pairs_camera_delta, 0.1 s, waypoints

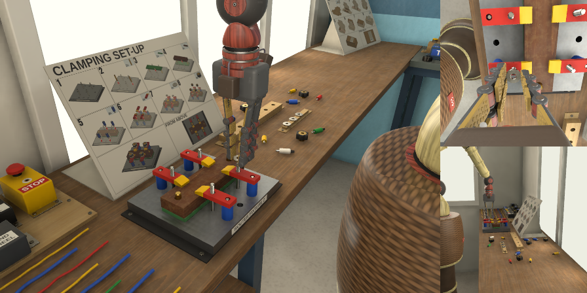R 37 10 696, 1 87 49, -81 -28 51, 22. Base. Camera 460, -1 -87 -49

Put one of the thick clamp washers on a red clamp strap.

position x=+0 y=+5 z=+5 rotation rx=+0.4 ry=+0.3 rz=+0.2 grip=-10 | base forward=+0 left=+0 turn_left=+0.0
